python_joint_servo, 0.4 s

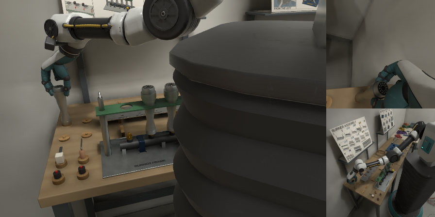R joints 44 -5 44 2 -52 -8, 670 -167 120, 0 0 -100, 99 17 0, 32, tips 15 23 124, 24 70 126, 7 69 125, -10 41 63, -21 39 56. Torso joints 462. Base. Camera 50 298 393, 42 -79 -44, -89 -46 -2
arm.servo_j([0.777, -0.079, 0.768, 0.029, -0.905, -0.141])
arm.gripper.move(0.032)
arm.move_thumb(0.015, 0.023, 0.124)
arm.move_index(0.024, 0.070, 0.126)
arm.move_middle(0.007, 0.069, 0.125)
arm.move_ring(-0.010, 0.041, 0.063)
arm.move_little(-0.021, 0.039, 0.056)
torso.move(0.462)
base.move(0.000, 0.000, 0.000)

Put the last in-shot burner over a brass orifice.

arm.servo_j([0.762, -0.078, 0.850, 0.035, -0.974, -0.151])
arm.gripper.move(0.017)
arm.move_thumb(0.016, 0.040, 0.120)
arm.move_index(0.023, 0.062, 0.124)
arm.move_middle(0.006, 0.061, 0.123)
arm.move_ring(-0.010, 0.041, 0.059)
arm.move_little(-0.021, 0.039, 0.054)
